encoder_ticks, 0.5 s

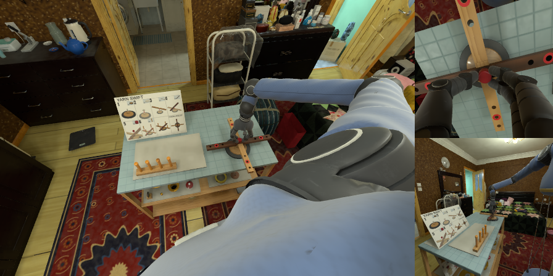R joints 26 75 -48 108 -74 -19 65, 518 -573 107, -3 1 -100, 65 76 -1, 19, tips 0 -22 176, 15 19 177, -15 20 178. Torso joints 873. Base. Head -34 52. Camera 117 -52 941, 50 -34 -80, -56 -83 0
2341,2900,1497,3274,1202,1834,2790,19,0,-22,176,15,19,177,-15,20,178,873,0,0,2048,1658,2645

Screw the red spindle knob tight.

2315,2889,1535,3275,1183,1823,3431,4,0,-10,172,15,10,174,-15,11,174,873,0,0,2048,1658,2645
